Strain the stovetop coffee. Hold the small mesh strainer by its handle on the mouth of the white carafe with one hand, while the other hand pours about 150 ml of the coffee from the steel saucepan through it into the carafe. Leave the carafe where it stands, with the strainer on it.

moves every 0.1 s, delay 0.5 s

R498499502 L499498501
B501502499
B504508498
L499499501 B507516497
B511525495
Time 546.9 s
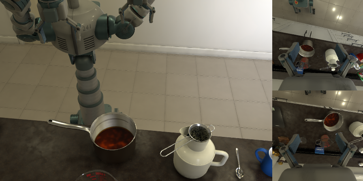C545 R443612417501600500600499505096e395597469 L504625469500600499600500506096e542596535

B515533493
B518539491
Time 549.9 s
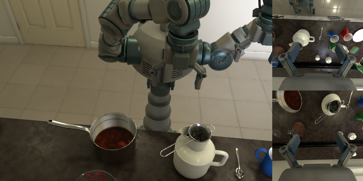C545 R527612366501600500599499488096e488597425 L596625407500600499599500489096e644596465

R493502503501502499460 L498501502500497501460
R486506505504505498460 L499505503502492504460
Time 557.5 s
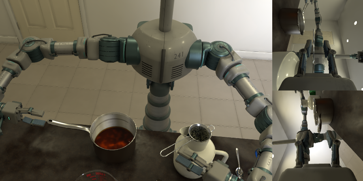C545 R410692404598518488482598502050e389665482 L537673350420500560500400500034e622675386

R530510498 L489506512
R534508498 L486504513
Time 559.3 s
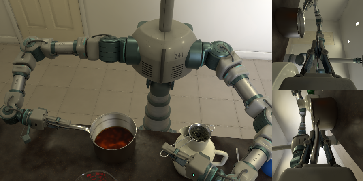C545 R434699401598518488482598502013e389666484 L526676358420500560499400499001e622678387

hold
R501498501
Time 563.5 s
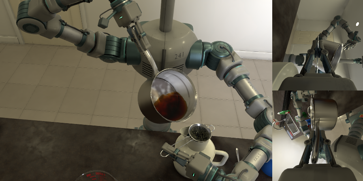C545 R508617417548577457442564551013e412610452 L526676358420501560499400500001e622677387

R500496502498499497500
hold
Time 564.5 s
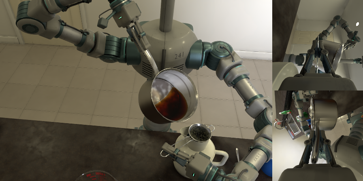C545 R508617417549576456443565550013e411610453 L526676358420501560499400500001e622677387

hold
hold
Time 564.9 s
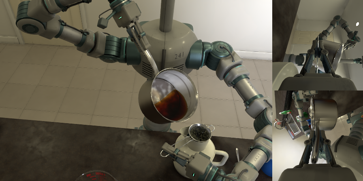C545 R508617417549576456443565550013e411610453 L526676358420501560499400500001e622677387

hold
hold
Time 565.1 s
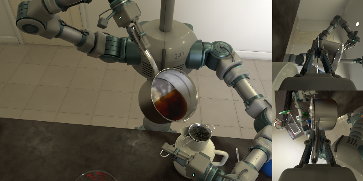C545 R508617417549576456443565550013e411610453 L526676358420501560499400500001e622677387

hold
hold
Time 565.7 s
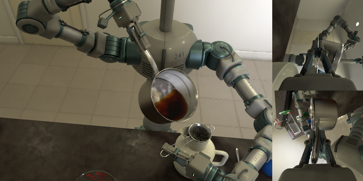C545 R508617417549576456443565550013e411610453 L526676358420501560499400500001e622677387

R502495502
R503494502
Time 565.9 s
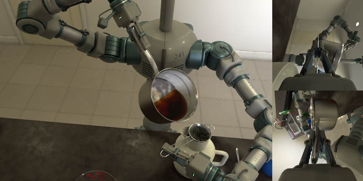C545 R508617417549576456443565550013e411610453 L526676358420501560499400500001e622677387

R504492502498500498500
R505491502499500499500
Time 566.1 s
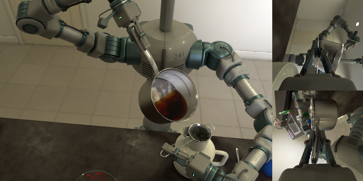C545 R508617417549576456443565550013e411610453 L526676358420501560499400500001e622677387

R507489502500500500500
R509488501500500500500
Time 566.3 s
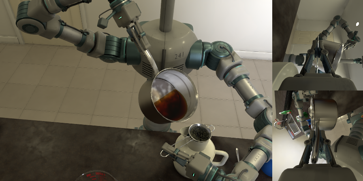C545 R508617417549576456443565550013e411610453 L526676358420501560499400500001e622677387

R511489499499500499500
R512490497499500500500
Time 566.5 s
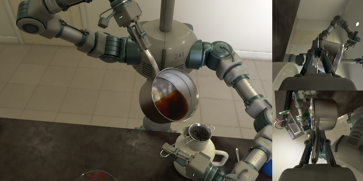C545 R508616417549576456443565550013e412610453 L526676358420501560499400500001e622677387

R513491496501500501500e517489492
R514493495501500501500e518489492
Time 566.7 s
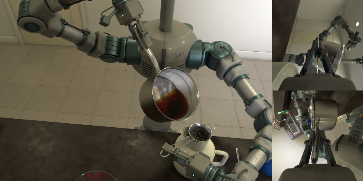C545 R510614417546578459441562552013e415607451 L526676358420501560499400500001e622677387

R513494493500500500500e516492492
R511495492500500500500e516493491
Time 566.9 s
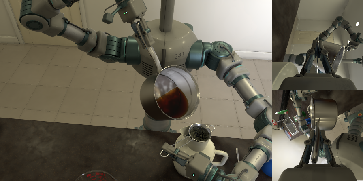C545 R512613417545580460440560553013e417606451 L526676358420501560499400500001e622677387

R510495492501500500500e516494490
R509495493501500500500e515495491
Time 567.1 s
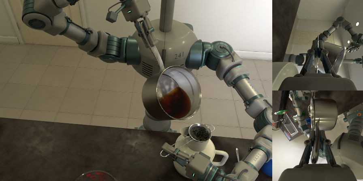C545 R514612416543582461439558554013e420603449 L526676358420501560499400500001e622677387

R509495493500500501500e515495492
R508495493500500501500e516495492
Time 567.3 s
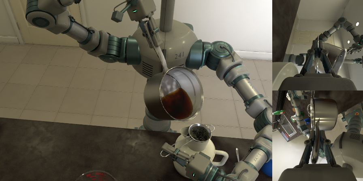C545 R518611413540584464437554556013e426599446 L526676358420501560499400500001e622677387

R508495494501499500500e515496492
R508495494501499500500e515496492
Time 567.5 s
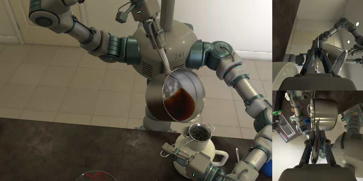C545 R520611412538586465436552557013e428599445 L526676358420501560499400500001e622677387

R506494495500500501500e514496493
R505494496500500500500e513496494
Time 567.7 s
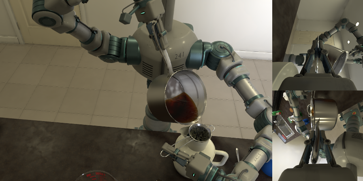C545 R522611409536588468435548558013e433597442 L526676358420501560499400500001e622677387

R505494497500500500500e512497494
R504495497500500500500e512497494
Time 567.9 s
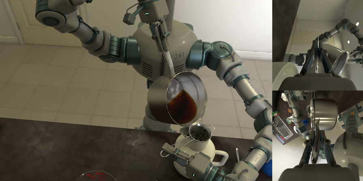C545 R524610407534589470433545559013e436596441 L526676358420501560499400500001e622677387

R504494497500500500500e509498495
R503494498e510497495
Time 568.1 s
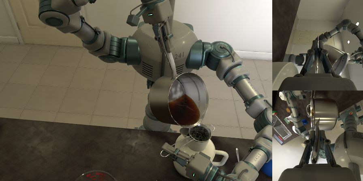C545 R525610406532590472432543560013e438595440 L526676358420501560499400500001e622677387

R502494499499500499500e509497496
R502494500500500499500e509497497
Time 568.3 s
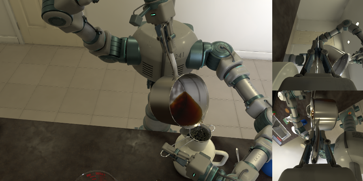C545 R527609404530592473431540561013e442594438 L526676358420501560499400500001e622677387

R502494500500500500500e509498496
R502494499e508498497
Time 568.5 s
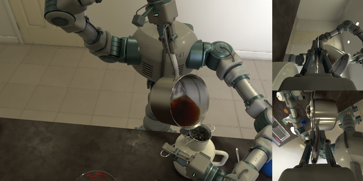C545 R528609404529592474431539561013e443594438 L526676358420501560499400500001e622677387

R501495500499500499500e508499497
R501495500500500499500e507499495
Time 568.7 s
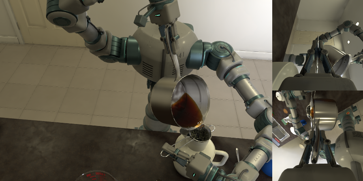C545 R529609402528593475431538561013e445593437 L526676358420501560499400500001e622677387

R501495500500500500500e509498496
R502495500500500500500e509498497
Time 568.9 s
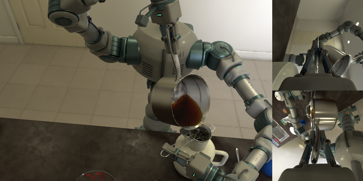C545 R529608402527593476430536562013e447593436 L526676358420501560499400500001e622677387

R502494500e508498497
R502494500499500499500e507498497 L500499502499500501500
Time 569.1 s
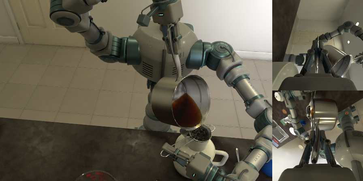C545 R530608401526593476430536562013e448593436 L526676358420501560499400500001e622677387

R501495499500500500500e508498496
R501495499e509498496
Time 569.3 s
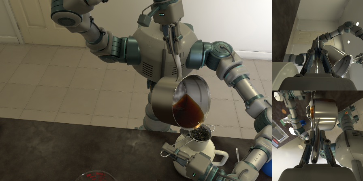C545 R530608401525594477430534562013e449593436 L526676358420501560499400500001e622677387

R502495500500500500500e509499496
R502495500e509498497
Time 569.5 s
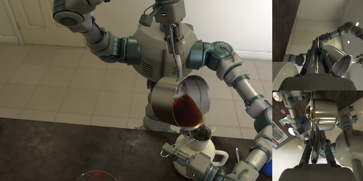C545 R531607401524595478429533563013e451592435 L526676358420501560499400500001e622677387

R502495500500500500500e508498497
R501494500e509498496
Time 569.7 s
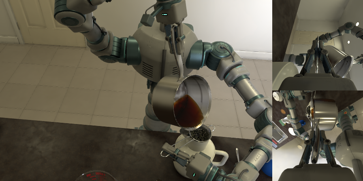C545 R532607400524595478429532563013e452592435 L526676358420501560499400500001e622677387

R501494500500500500500e509499496
R502495500500500500500e510499496
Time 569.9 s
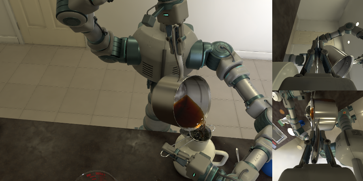C545 R532607399522595480429530563013e454592434 L526676358420501560499400500001e622677387

R502495499500500500500e510498496
R502495499500500500500e510498496
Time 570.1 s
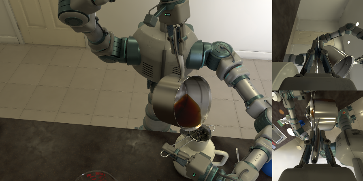C545 R533606399522596480429529564013e455592434 L526676358420501560499400500001e622677387

R502495499500500500500e510499496
R502495500500500500500e511499496
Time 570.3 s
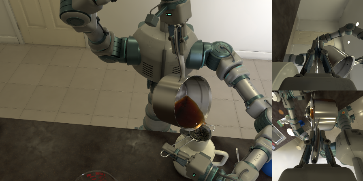C545 R533606398521596481428528564013e456592434 L526676358420501560499400500001e622677387

R502495500500500500500e511499496
R502495500500500500500e511498496
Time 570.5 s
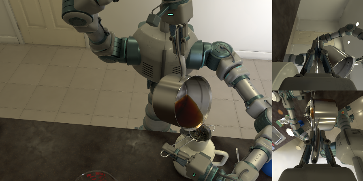C545 R534606398520596482428527564013e459591433 L526676358420501560499400500001e622677387

R502495499501500500500e512498496
R502495499501500500500e513499495
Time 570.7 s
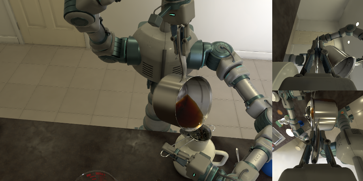C545 R535605397519597483428525564013e460591433 L526676358420501560499400500001e622677387

R502495499500500501500e513499495
R502495499500500501500e513499496
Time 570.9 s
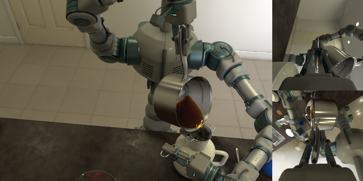C545 R535605396518597484428524564013e461591433 L526676358420501560499400500001e622677387

R502495499e513499496
R502495499500500500500e513499496
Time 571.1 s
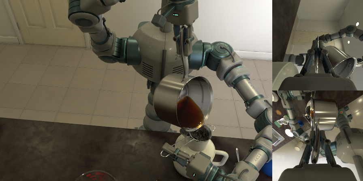C545 R536605396517597484427523565013e463591432 L526676358420501560499400500001e622677387

R502495498500500501500e514499496
R503495499501500501500e516499495
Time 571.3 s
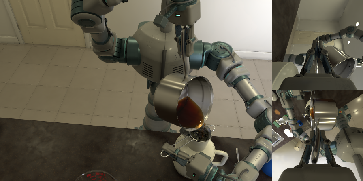C545 R537605395516598486427521565013e465591432 L526676358420501560499400500001e622677387

R503495499501500501500e515500495
R502495499e513500496
